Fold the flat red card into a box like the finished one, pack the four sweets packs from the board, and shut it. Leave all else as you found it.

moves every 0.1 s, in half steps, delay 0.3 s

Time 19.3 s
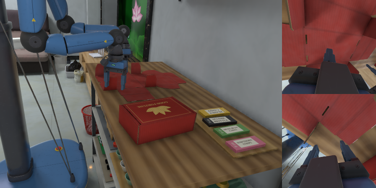C523 R472596492500600500597500475079e400539457 L481597555511595472535470411000e395536564

R490504520500462500500 L528512442485500494500
R486504533500464500500 L518524458489500496500
R481504544500464500500 L511532476
R477504556500464500500 L504536489
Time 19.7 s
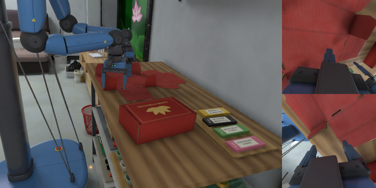C523 R471597494500600500600500507088e400539457 L489599539516590459533456417000e400534562

R476504557500466500500 L502532494
R484502537500478500500 L501518498
hold
hold
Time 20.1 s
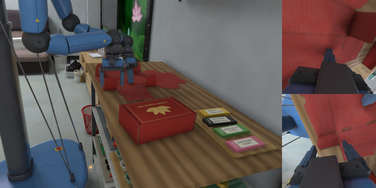C523 R466598506500600500594500534088e403539457 L491605535517588456532453418000e404532561

R504502500
hold
hold
hold
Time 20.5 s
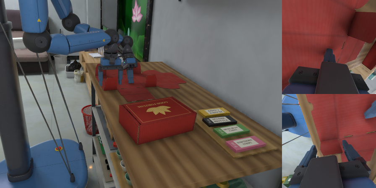C523 R465599507500600500593500537088e403539457 L491605535517588456532453418000e404532561

hold
R506502500
hold
R506500500
R504500500
hold
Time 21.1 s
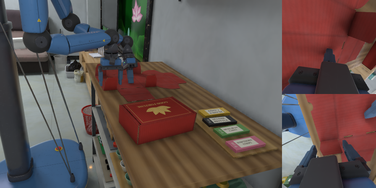C523 R465599507500600500593500537088e403539457 L491605535517588456532453418000e404532561

hold
R509500505
R514500509
R512500507
R509500503
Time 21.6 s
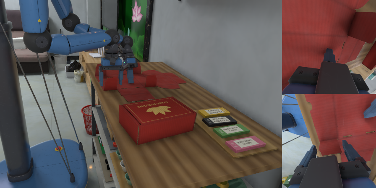C523 R466599507500600500593500537088e403539458 L491605535517588456532453418000e404533561

R509500503
R513498505
R516490504
R518480504
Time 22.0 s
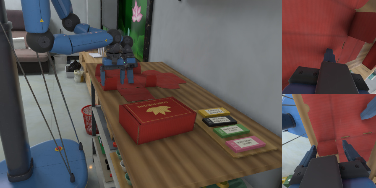C523 R468598509500600500593500537088e406539459 L491605535517588456532453418000e404533561

R522474508 L499516497
R530472511
R537474514
R543476516
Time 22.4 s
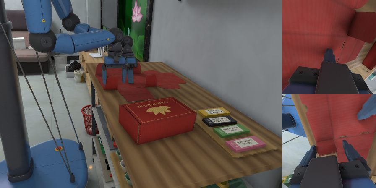C523 R470595509500600499593501537089e408539461 L491605536518588456532453418000e404532561

R548482520
R552488521
R554494520
R554502520
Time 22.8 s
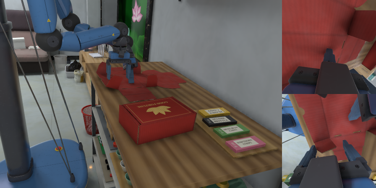C523 R476590512499600499593501537090e415539466 L491605536518588457532453418000e404532561

R552512520
R547520517 L494510498
R531526509 L487470500
R516526504 L479426499
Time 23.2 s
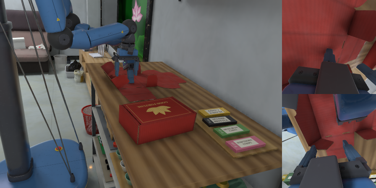C523 R487587516499600499593502537088e424537472 L491605536518588457532453418000e404532561

R501522498 L464404489500500500500
L443412476
R493518495 L426430468
L420452464
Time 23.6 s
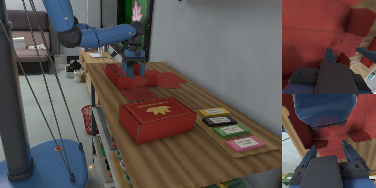C523 R493589518499600499593502537086e428536474 L489598535517588456533453418000e400534561

L429492467
L448526474
L472538483
R499516497 L492532493
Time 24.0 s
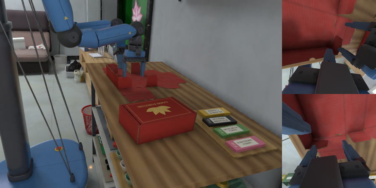C523 R493589518499600499593501537086e428536474 L474582529518588457533453418000e385538560

R516492504 L507520498
R537470514 L513518500
R566470524
R584488531
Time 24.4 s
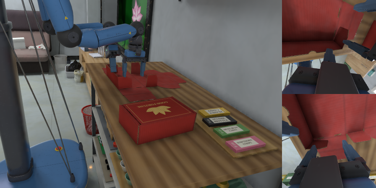C523 R493589518499600499593502537087e428536474 L467588525518588456533453418000e378539560

R590500534
R584506531
R562532523
R536558511 L501518496
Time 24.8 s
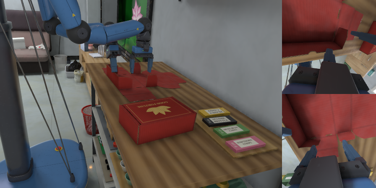C523 R505584523500600499593500537088e438531480 L468588526518588456532453418000e379539560

R514568503
R503562499
R499538497
hold
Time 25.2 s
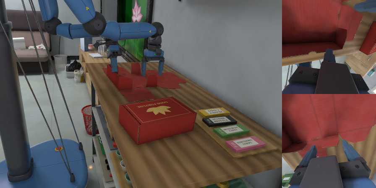C523 R518591528500600499593501537088e451523487 L469588526518588456532453418000e379539560

hold
R496500499500498500500
R493498497500496500500
R491498495500496500500
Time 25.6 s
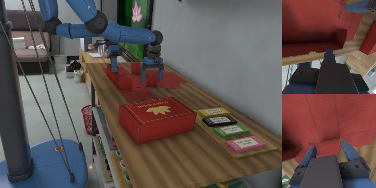C523 R518599528500600500593500537088e452522488 L469588526518588456532453418000e379539560

R491498495
R489492494
R486484493
R478478490
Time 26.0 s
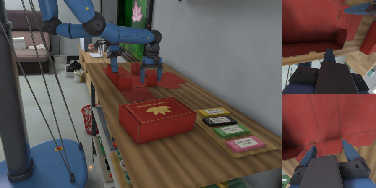C523 R516598528501600500592499539088e449525486 L469588526518588456532453418000e379539560

R473478486
R466480483
R458482480
R453488476
